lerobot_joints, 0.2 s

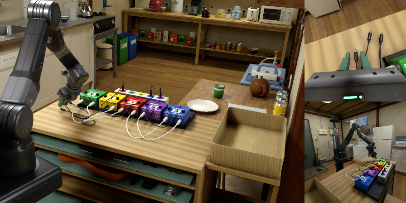R joints -25 49 80 47 44 -96, 551 302 42, 2 57 -82, 100 -4 0, 28. Torso joints 449. Base. Camera -536 -970 720, 77 52 -37, 57 -82 5
{"j1.pos": -24.7, "j2.pos": 49.3, "j3.pos": 79.5, "j4.pos": 47.1, "j5.pos": 44.1, "j6.pos": -95.9, "grip.pos": 26, "t1.pos": 448.9, "forward.pos": 0.0, "left.pos": 0.0, "turn_left.pos": 0.0}

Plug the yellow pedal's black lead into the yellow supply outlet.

{"j1.pos": -24.3, "j2.pos": 51.1, "j3.pos": 79.3, "j4.pos": 48.2, "j5.pos": 43.4, "j6.pos": -98.1, "grip.pos": 26, "t1.pos": 449.0, "forward.pos": -0.1, "left.pos": 0.0, "turn_left.pos": 0.0}
